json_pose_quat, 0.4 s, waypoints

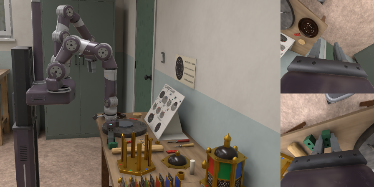R 338 -239 848, 1 0 -100, 11 99 0, 24. L 272 362 1154, 8 6 -100, -47 88 1, 42. Base. Camera 139 -1811 1470, 22 95 -22, 98 -22 3
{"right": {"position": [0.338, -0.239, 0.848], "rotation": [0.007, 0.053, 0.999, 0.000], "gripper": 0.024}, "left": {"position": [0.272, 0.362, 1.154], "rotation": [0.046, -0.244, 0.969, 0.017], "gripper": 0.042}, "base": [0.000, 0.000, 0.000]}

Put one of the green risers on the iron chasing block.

{"right": {"position": [0.348, -0.217, 0.895], "rotation": [0.005, 0.245, 0.969, -0.001], "gripper": 0.000}, "left": {"position": [0.271, 0.363, 1.154], "rotation": [0.046, -0.241, 0.969, 0.017]}, "base": [0.001, 0.000, 0.000]}
